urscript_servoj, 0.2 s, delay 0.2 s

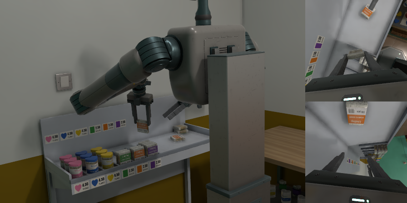R joints 59 60 -86 94 -47 34 109, 613 -229 153, 25 80 -55, -93 36 10, 94. L joints 60 22 -74 113 -127 92 23, 548 -9 173, 22 -18 -96, -86 -50 -10, 66. Torso joints 921. Base. Camera -991 999 630, 80 -56 -19, -58 -81 -5
servoj([1.0215, 1.0452, -1.4937, 1.6405, -0.8185, 0.5871, 1.8938]) # right
rq_move(68) # right
servoj([1.0411, 0.3753, -1.2996, 1.9802, -2.2141, 1.5991, 0.3977]) # left
rq_move(124) # left
set_torso([0.921])
set_base([0.000, 0.000, 0.0000])

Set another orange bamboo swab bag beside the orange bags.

servoj([1.1564, 1.0725, -1.6153, 1.6914, -1.2686, 0.5293, 1.7556]) # right
servoj([0.9794, 0.4090, -1.1997, 1.9916, -2.1318, 1.7801, 0.9191]) # left
rq_move(129) # left
